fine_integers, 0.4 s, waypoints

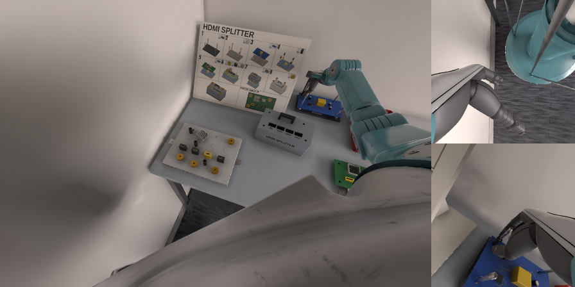R 490 -661 899, 14 10 -99, 71 -71 2, 12, tips 15 28 125, 15 66 125, 7 43 72. L -22 257 596, -71 0 -70, -70 3 71, 96, tips 15 12 123, 21 -106 124, 4 -106 125. Base. Head -26 57. Camera 106 -30 1430, 49 -23 -84, -43 -90 0
48973,-66145,89872,-28524,-11809,-2570,1153,1547,2789,12473,1529,6594,12549,652,4290,7222,-2219,25654,59562,17279,-17755,-7190,9600,1513,1197,12310,2121,-10568,12423,408,-10622,12529,0,0,0,-4453,10012

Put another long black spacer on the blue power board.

48600,-65832,95730,-28474,-11931,-2572,1174,1560,2764,12477,1509,6619,12504,652,4324,7380,-2218,25655,59562,17279,-17755,-7190,9600,1512,1196,12310,2121,-10564,12425,408,-10618,12530,-12,13,0,-4427,10012
